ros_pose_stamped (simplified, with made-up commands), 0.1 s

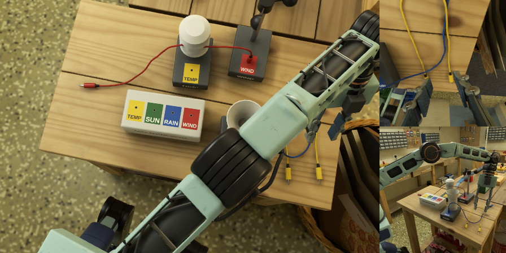R 556 -264 100, -41 -14 -90, 56 -82 -12, 44. Base. Camera 256 -83 1025, 19 10 -98, 46 -89 0
pose: {position: {x: 0.5559, y: -0.2643, z: 0.1004}, orientation: {x: 0.927, y: 0.303, z: -0.221, w: 0.006}}
gripper: {position: 0.0440}
base: {forward: 0.0000, left: 0.0000, turn_left: 0.000}

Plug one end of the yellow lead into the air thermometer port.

pose: {position: {x: 0.5409, y: -0.2833, z: 0.0774}, orientation: {x: 0.917, y: 0.256, z: -0.298, w: 0.073}}
